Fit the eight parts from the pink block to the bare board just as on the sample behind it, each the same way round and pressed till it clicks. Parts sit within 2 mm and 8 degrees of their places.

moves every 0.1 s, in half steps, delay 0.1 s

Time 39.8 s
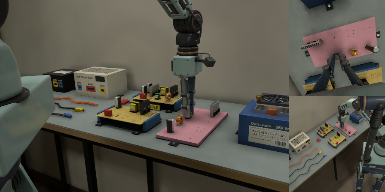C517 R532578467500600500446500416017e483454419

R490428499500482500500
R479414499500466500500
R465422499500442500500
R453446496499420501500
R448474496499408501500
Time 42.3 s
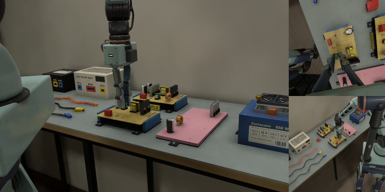C517 R480569464499600500554501584017e482435403

R501514501
R500506500
hold
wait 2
R500502500
R500506500
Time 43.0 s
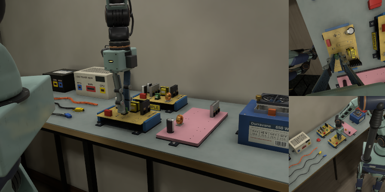C517 R480572464500600500554500584017e482437405

R500512500
R500514500
hold
hold
R500502500
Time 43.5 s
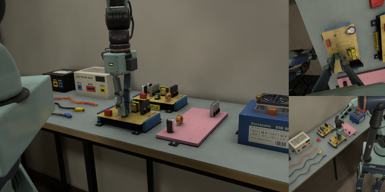C517 R480575464500600500554500584017e482438406

hold
R500504500
R500512500
R500522500
R500530500
R500536500
hold
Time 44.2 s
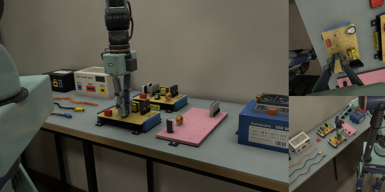C517 R480575464500600501554499584017e482439407

R500534500
hold
hold
R500516500
R500500500
R500496500
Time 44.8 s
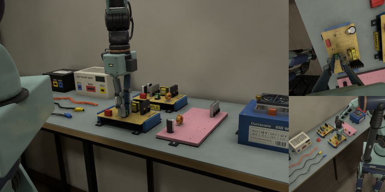C517 R480575464500600500554500584017e482439407

hold
hold
hold
hold
R500496500500500500510
R500496500500500500509
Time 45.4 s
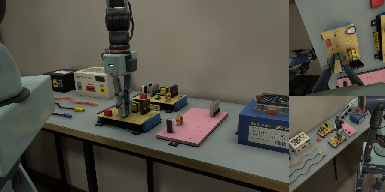C517 R480575464500600501554500584017e482438407

hold
hold
R500492500
R501472499
R510448493
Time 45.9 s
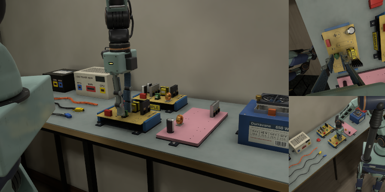C517 R480572464500600501554500584026e482436405

R524428484
R544428470499500501512
R569448453
R589474442
R598490436
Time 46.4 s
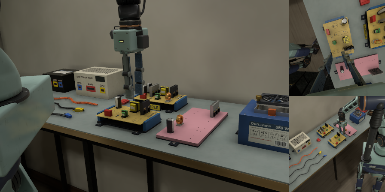C517 R492557456500600500554500584038e482429393

R592500439
R579508449
R561522462
R541544473
R520554486
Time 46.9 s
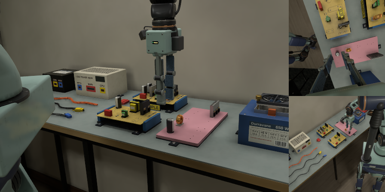C517 R513560442499600500554500584038e491430381

R507550496
R501536499
R500520500
R500508500
R499502501
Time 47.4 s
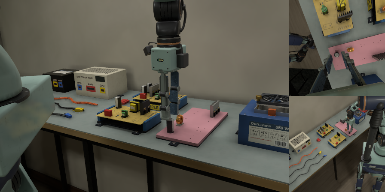C517 R515570441500600500554500584038e496435384

hold
hold
hold
R500510500
R500522500
R500532500
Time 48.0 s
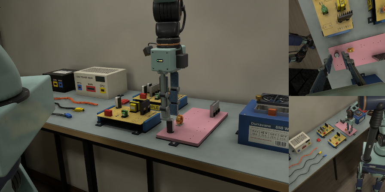C517 R515571441500600500554500584038e496436385

R500532500
R500524500
R500512500500500500462
hold
hold
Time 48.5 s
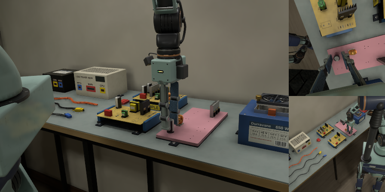C517 R515577441500600500554500584037e498440388

hold
hold
hold
R500496500
R499480501
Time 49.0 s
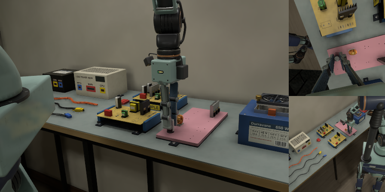C517 R515577441500600500554500584020e498440388

R497460503500504500500
R484434513500514500500
R469420525500528500500
R446428542499550499500
R424448559497570500500
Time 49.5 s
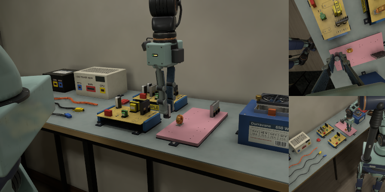C517 R511564444500600500563500578020e491432385

R414474569499580501500
R408492575500588500500
R408500575500590500500
R408500575500588500500
R412500571501584499500
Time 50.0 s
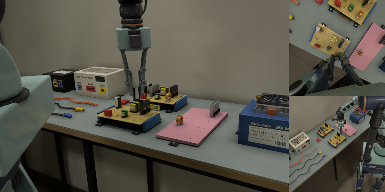C517 R488557463500600499599500513020e474427400

R419502564501578499500
R436502550500562500500
R455508537501544501500
R476530521503526500500
R490548510501512499500
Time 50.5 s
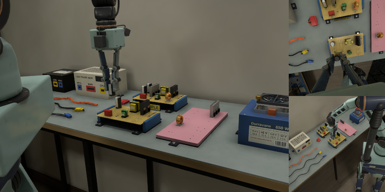C517 R468558478500600500587500451020e460430413

R497550503500504500500
R500544500
R501528499
R500514500
R500504500
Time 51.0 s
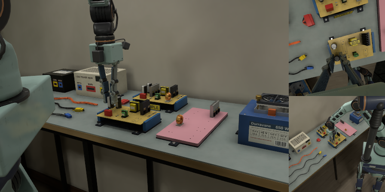C517 R467569479500600500584500446020e461436419

hold
hold
R500502500500502500500
R500506500
R500510500
R500514500
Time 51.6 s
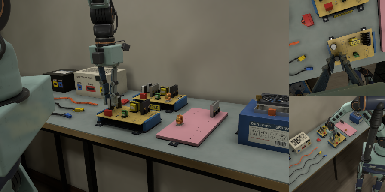C517 R467571479500600500584500446020e461437419

R500520500
R500526500
R500528500
R499528499
R500530500
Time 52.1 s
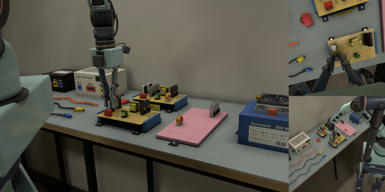C517 R467573479500600500584500446020e461439420

hold
hold
R499522499
R499520499
R499510499
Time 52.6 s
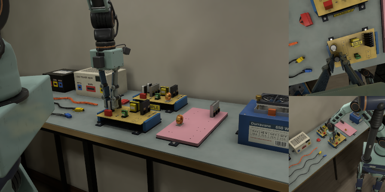C517 R467574480500600500584500446020e461439421

R499498499
R499496499
hold
hold
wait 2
R499496499499500501510
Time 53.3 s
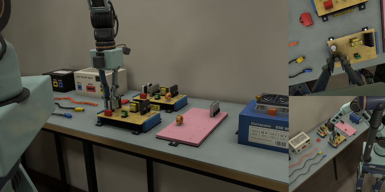C517 R467574480500600500584500446020e461439420

hold
hold
hold
R503490500
R501470499
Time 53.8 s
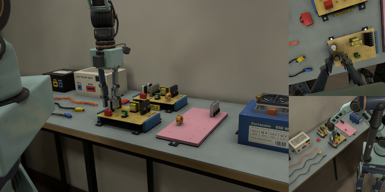C517 R467573479500600500584500446030e461439420

R501454499
R504444499
R517456492
R537478483
R565494472
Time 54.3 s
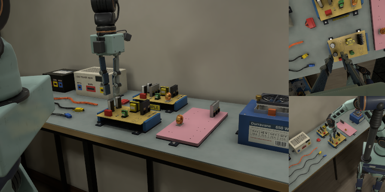C517 R470561478500600500584500446030e461432415

R592500459
R605500452
R610500449
R613500449
R613500449
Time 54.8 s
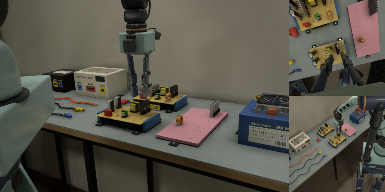C517 R496561466500600500584500446030e472431407

R602500455
R592500459
R574510466
R548528477501498499500
R525540489
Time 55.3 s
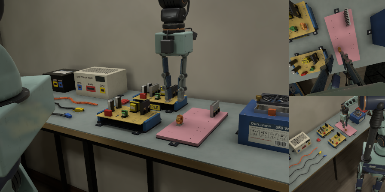C517 R521562455499600500584500446030e484434399

R511544497
R501538499
R500524500
R500508500
R500502500
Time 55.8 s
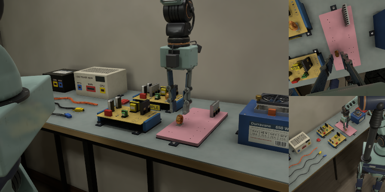C517 R523571454500600500584500446030e489440402

hold
hold
R500512500
R500524500
R500534500
R499534501
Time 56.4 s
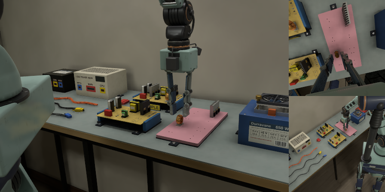C517 R523574454500600500584500446030e490442402

R499524501
R500512500500500500470
R500506500
hold
hold
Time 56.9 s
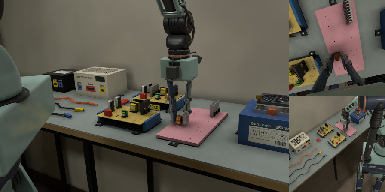C517 R523580454500600500584500446024e491445404

hold
hold
R500496500
R499478499
R494460500
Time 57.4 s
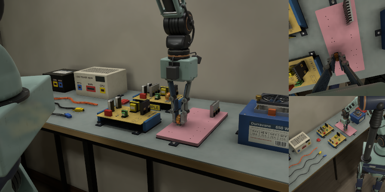C517 R523579454500600500584500446014e491444404

R476448501
R452450503
R421468506
R398488506
R393500506
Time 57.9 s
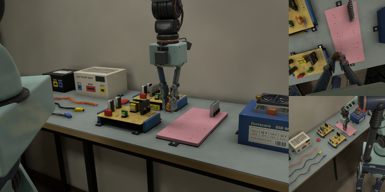C517 R513568455500600501584500446014e483435402

R404500506
R428500504
R455500503
R479504501
R494510500
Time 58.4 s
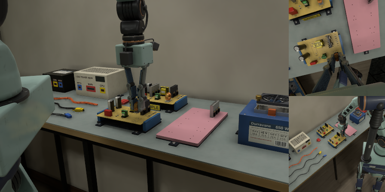C517 R490568456500600500584500446014e472429405

R500514500
R500518500
R500514500
R500506500
R500502500
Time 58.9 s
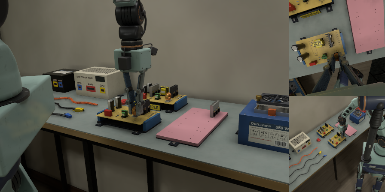C517 R489572456500600500584500446014e472431407

hold
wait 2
R501502499
R501506499
R500512500
R500514500
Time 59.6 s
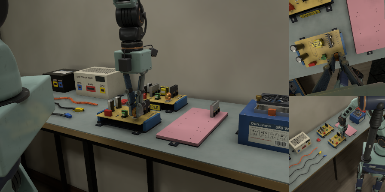C517 R490573456500600500584500446014e473432407

R500508500
hold
hold
R500512500
R500522500
R500528500
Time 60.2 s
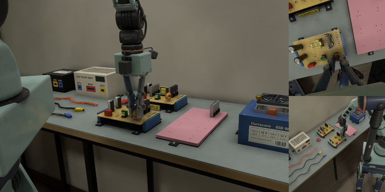C517 R489575456500600500584500446014e473433408

R500534500
R500534500
hold
hold
R500516500
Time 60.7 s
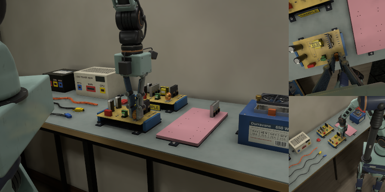C517 R490575456500600500584500447014e473434409

R500500500
R500496500
hold
R500496500
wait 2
R500496500500502500510
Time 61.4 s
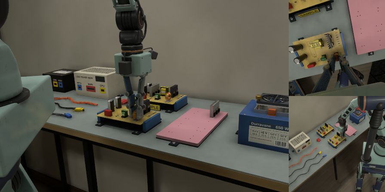C517 R490575456500600500584500446014e473433408

hold
hold
hold
hold
hold
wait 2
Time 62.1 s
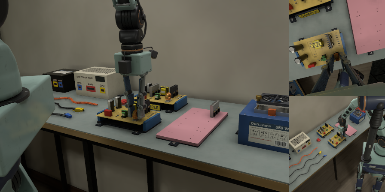C517 R490574456500600500584500446024e473433408

R499490499
R499468499
R503450500500498500500
R507440501499496501500
R523450506499484501500
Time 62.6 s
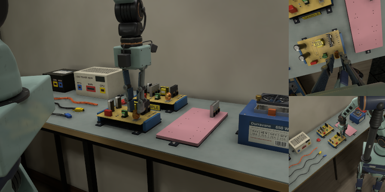C517 R490566456500600500585500447024e471427403

R548474511500466500500
R578492518500446500540
R605500525499428501540
R620502530500418500540
R624502531500414500540
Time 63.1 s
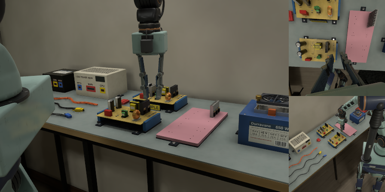C517 R506561460500600500599500483031e481432400

R622502531501414499533
R624502531503412500500
R622502531503416500500
R610502528501424499500
R588506523501438499500
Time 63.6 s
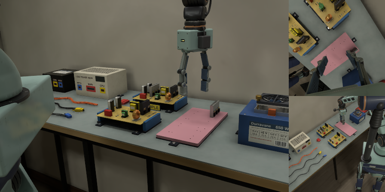C517 R540561468499600500580501560076e501454400

R559514517503458497500
R534526511503474497500
R513540507500488497500
R504540504
R501526501
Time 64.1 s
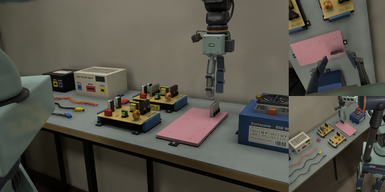C517 R555567472499600500554501584076e506471404

R500510500
hold
hold
hold
R500510500
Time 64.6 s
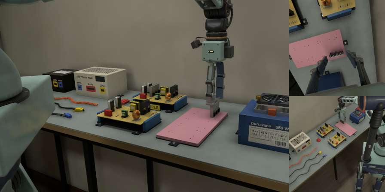C517 R555570472500600500554500584076e506472405

R497522500
R497530500
R500530500
R501520501
R500512500500500500460
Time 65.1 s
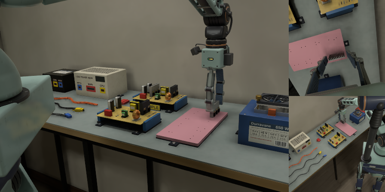C517 R554576472500600500554501584076e507475405

R500504500500500500460
R500502500500500500460
R500500500500500500460
R500500500501500499460
R500500500500500500490
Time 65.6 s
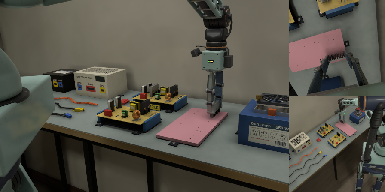C517 R554577472500600500554500584059e507476405

R500496500500500500490
R499478501500500500490
R494454500
R476428501
R452410503
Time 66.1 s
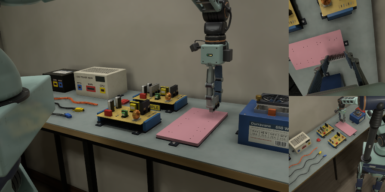C517 R553571472500600500554500584059e506473405

R419422507
R393448511
R377474513e463432492
R371490510
R371500510
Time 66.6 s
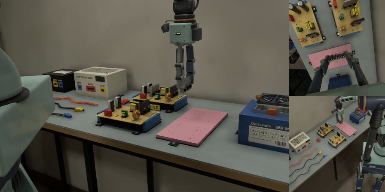C517 R527556474501600500554500584059e498450401

R370500511
R373500511
R377500510
R385500510
R400500510
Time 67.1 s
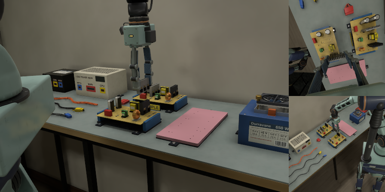C517 R492556477501600500554500584059e485438404

R426500506
R453508504
R479530501
R494552500
R500556500
